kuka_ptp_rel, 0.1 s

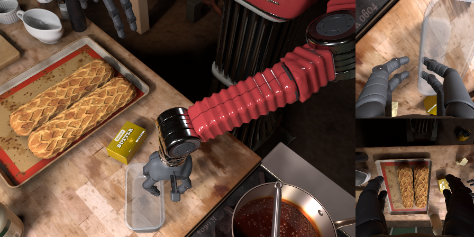R joints 104 29 -89 88 101 -97 -30, 531 -119 259, 0 0 -100, 0 100 0, 126, tips 18 -74 147, 18 74 147, -18 74 147, -18 -74 147. L joints 93 24 -118 55 -71 62 -12, 671 228 32, 9 -8 -99, 77 -62 12, 24, tips 18 20 147, 18 -19 147, -18 -20 146, -18 20 147. Torso joints 509. Camera 890 488 810, -40 -40 -82, -72 70 1

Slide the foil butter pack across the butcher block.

L: GRIP(23.8)
